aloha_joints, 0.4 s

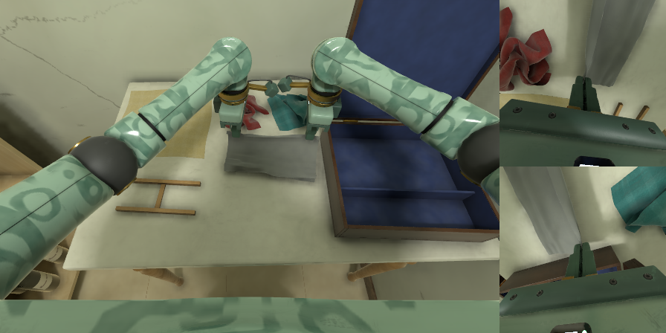R joints 67 25 -67 79 100 -115 3, 535 -156 82, -1 0 -100, 99 -13 -1, 2. L joints 61 0 -51 62 83 -125 -11, 547 36 77, 0 0 -100, -99 13 0, 2. Torso joints 345. Base. Head 0 58. Camera 133 0 566, 53 0 -85, 0 -100 0
[1.061, 0.005, -0.882, 1.078, 1.455, -2.174, -0.185, 0.02, 1.170, 0.441, -1.175, 1.375, 1.753, -1.999, 0.048, 0.02, 0.345, 0.000, 0.000, 0.000, 0.001, 1.012]

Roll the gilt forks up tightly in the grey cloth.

[1.062, -0.030, -0.896, 0.944, 1.343, -2.018, -0.325, 0.03, 1.128, 0.393, -1.163, 1.256, 1.650, -1.909, -0.068, 0.03, 0.344, 0.000, 0.000, 0.000, 0.001, 1.012]
